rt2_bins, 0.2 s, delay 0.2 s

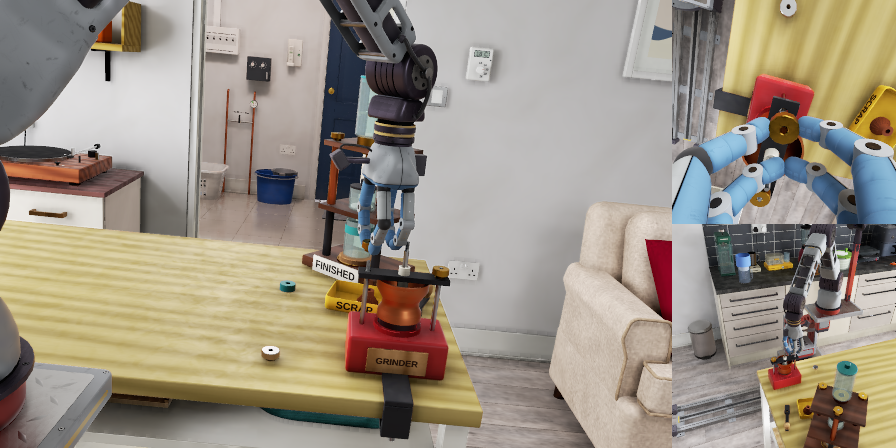R 649 -412 194, 1 -1 -100, 96 30 0, 19, tips 18 -17 146, 18 18 146, -18 6 142, -18 -6 142. Base. Camera -230 -342 454, 96 0 -26, 3 -100 10

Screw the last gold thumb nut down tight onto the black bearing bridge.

0 128 128 127 128 128 128 247 128 128 128 128 128 128 128 128 128 128 128 128 128 128 128
